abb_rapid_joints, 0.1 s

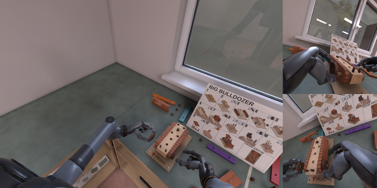R joints -20 18 -34 118 7 -40 87, 442 -39 93, 18 85 -49, 84 -40 -37, 34, tips 17 12 123, 27 81 125, 6 44 75, -13 40 67. L joints -2 21 -2 84 108 -57 -39, 503 144 70, 0 -90 -43, -91 18 -37, 23, tips 16 -18 124, 26 -71 125, 6 -45 64, -14 -43 57. Torso joints 766. Base. Head 24 42. Camera 126 34 727, 68 30 -67, 41 -91 0
T_ROB_R: MoveAbsJ [-20.0,18.1,-33.8,117.9,6.7,-39.7,87.0], vmax, fine, tool0;
T_ROB_R: g_MoveTo 34.1;
T_ROB_R: Set_thumb [16.9,11.8,123.2];
T_ROB_R: Set_index [26.6,81.0,125.0];
T_ROB_R: Set_middle [5.6,43.7,75.1];
T_ROB_R: Set_ring [-13.1,40.4,66.5];
T_ROB_L: MoveAbsJ [-1.9,21.0,-2.1,84.3,107.7,-56.6,-38.8], vmax, fine, tool0;
T_ROB_L: g_MoveTo 23.5;
T_ROB_L: Set_thumb [15.8,-17.7,123.5];
T_ROB_L: Set_index [25.7,-70.5,124.9];
T_ROB_L: Set_middle [5.6,-44.9,63.8];
T_ROB_L: Set_ring [-13.5,-42.6,57.0];
Set_torso [765.7];
Set_base [0.0,0.0,0.0];
Set_head [23.9,41.9];

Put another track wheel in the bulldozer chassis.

T_ROB_R: Set_thumb [17.0,11.2,123.2];
T_ROB_R: Set_index [26.3,80.7,125.0];
T_ROB_R: Set_middle [5.6,43.7,75.2];
T_ROB_R: Set_ring [-13.2,40.4,66.5];
T_ROB_L: MoveAbsJ [-0.9,19.5,-1.8,80.3,108.1,-57.6,-42.0], vmax, fine, tool0;
T_ROB_L: g_MoveTo 8.2;
T_ROB_L: Set_thumb [16.9,-26.3,122.6];
T_ROB_L: Set_index [24.7,-62.6,123.1];
T_ROB_L: Set_middle [5.6,-45.0,63.8];
T_ROB_L: Set_ring [-13.4,-42.4,57.1];
